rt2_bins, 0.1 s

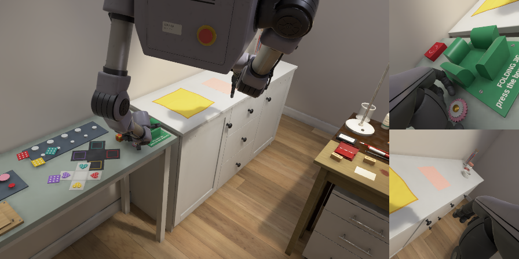R 623 -14 195, 0 0 -100, 100 0 0, 96, tips 15 -12 123, 26 105 124, 5 106 125, -16 106 122, -40 102 103. L 223 323 1, 0 0 -100, -64 -77 0, 30, tips 15 -15 109, 24 -78 111, 5 -44 74, -11 -40 66, -27 -37 59. Base. Camera -777 -267 872, 80 25 -55, 36 -93 10

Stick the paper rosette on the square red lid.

0 128 128 128 128 128 128 0 128 128 128 128 128 128 128 128 128 128 128 128 128 128 128 128 128 128 128 128 128 173 128 128 128 128 128 128 128 128 128 128 128 128 128 128 128 128 128 128
